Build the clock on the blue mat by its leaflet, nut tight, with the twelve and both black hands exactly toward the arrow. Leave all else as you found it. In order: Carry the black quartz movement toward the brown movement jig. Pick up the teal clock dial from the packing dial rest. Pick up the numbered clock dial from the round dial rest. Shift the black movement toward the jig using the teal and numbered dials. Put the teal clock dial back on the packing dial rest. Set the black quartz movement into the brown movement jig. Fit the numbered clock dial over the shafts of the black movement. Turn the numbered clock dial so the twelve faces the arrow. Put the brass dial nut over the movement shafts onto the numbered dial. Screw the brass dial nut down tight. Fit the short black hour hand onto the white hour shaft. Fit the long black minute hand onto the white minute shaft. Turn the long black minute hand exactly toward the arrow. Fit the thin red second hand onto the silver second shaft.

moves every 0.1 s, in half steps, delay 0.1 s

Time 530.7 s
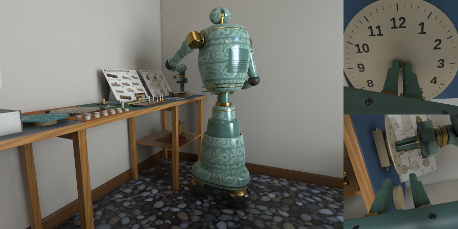C509 R576530775404507529493400502030e675508706 L529533782500600499584500555009e501472714

L500500500500608500500
L500498500500608500500
L500498500500610500500
L500498500500610498500
L500498500500602498511
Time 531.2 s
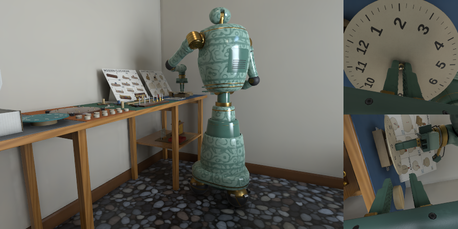C509 R576530775404507529493400502030e675508706 L529533782500600500590500457009e502473714

L500498498500564500500
L502498499
hold
L500498500500492500500
L500498500500456500500
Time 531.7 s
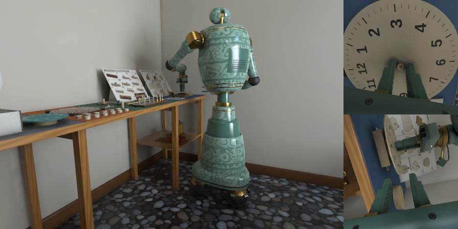C509 R576530775404507529493400502030e675508706 L529533782500600500568500427020e502473714

L500498498500416500500
L500498498500396500500
L498498500502392500500
L500498500500394502500
L500498498500394502500
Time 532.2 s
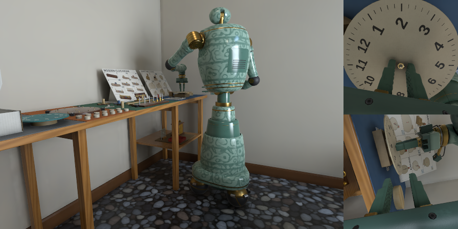C509 R576530775404507529493400502030e675508706 L529533781500600500600500499020e501472714

L500498500500392500500
L500500500500392500500
L500500500500394500500
L500498500500394502500
L500498500500392502500
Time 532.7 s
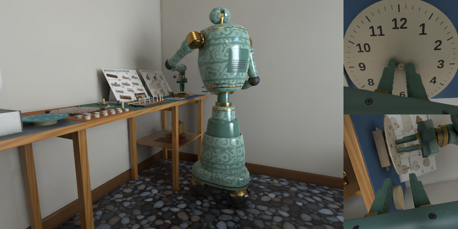C509 R576530775404507529493400502030e675508706 L529532782500600500546500589020e501471715

L502500500500392500500
L500500500500394500500
L500498500500394500500
L500498500500392500500
L500500498500392500500
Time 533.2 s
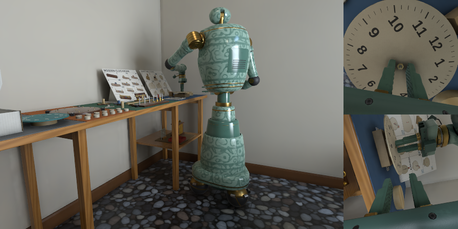C509 R576530775404507529493400502030e675508706 L529532782500600500450500587020e501471715

L499500498500394500500
L500500500500394500500
L500498500500392500500
L500498500498392500500
L500500500500392500500
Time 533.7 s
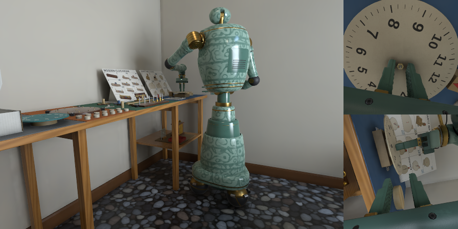C509 R576530775404507529493400502030e675508706 L529532782500600500400500505020e500470715

L500500500500394500500
L499500498500394500500
L500500498500394500500
L500502498500392502500
L500500500500400500500
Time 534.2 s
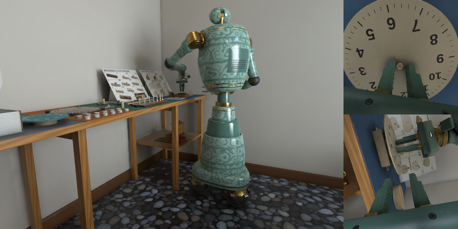C509 R576530775404507529493400502030e675508706 L529533782500600500442500419020e500469715

L500500500500438500500
L500500498500478500500
L500500498500496500500
L500500500500500500480
hold
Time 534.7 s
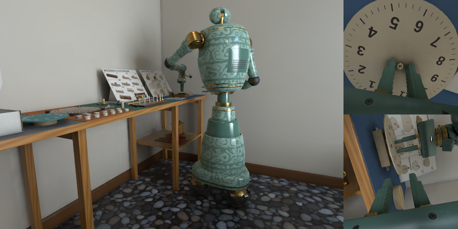C509 R576530775404507529493400502030e675508706 L529533781500600500467500406020e500469715

hold
hold
L500498498500508500500
L500500500500544500500
L500500500500584500500
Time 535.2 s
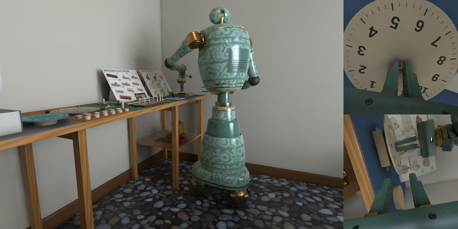C509 R576530775404507529493400502030e675508706 L529533782500600500454500411009e500469715

L500500500500602500500
L500500500500606500500
L500500498500608500500
L500500498500608500500
L500500498498608500500
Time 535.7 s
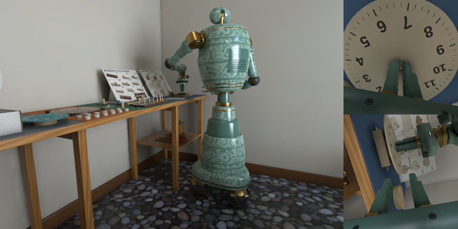C509 R576530775404507529493400502030e675508706 L529533782500600501401500489009e500470715

L500500498498606500500
L500500498500606500500
L499500498500608500500
L498500500500608500500
L498500500500606500500
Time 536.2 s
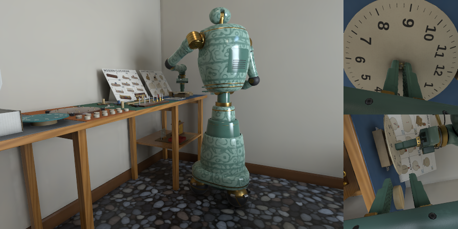C509 R576530775404507529493400502030e675508706 L529533782500600500437500578009e501471715

L499500498500606500500
L499500498500608500500
L498500500500608500500
L498500500500606500500
L498500500502606500500
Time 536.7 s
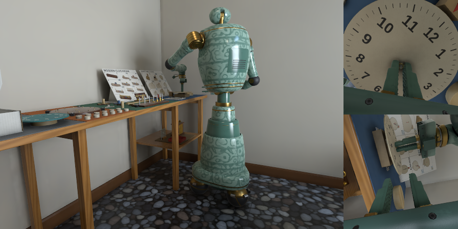C509 R576530775404507529493400502030e675508706 L529533781500600500522500598009e501472715

L498500500502608500500
L498500501500608500500
L498500501500606500500
L500500502502606500500
L500500502502608500500
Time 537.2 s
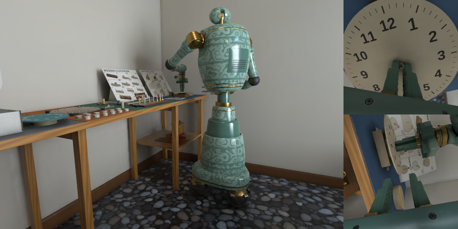C509 R576530775404507529493400502030e675508706 L529533781500600500597500525009e501472714

L498498500500608500500
L500498500500606500500
L500498500500606498500
L500496500500600498511
L500496500500564500500
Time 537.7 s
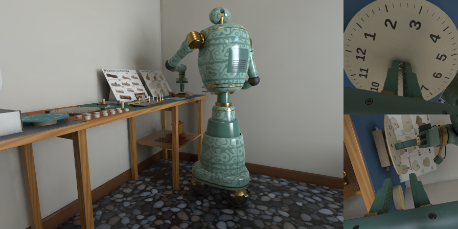C509 R576530775404507529493400502030e675508706 L529533781500600500580500440009e501473714

hold
L500500500500504500500
hold
hold
hold
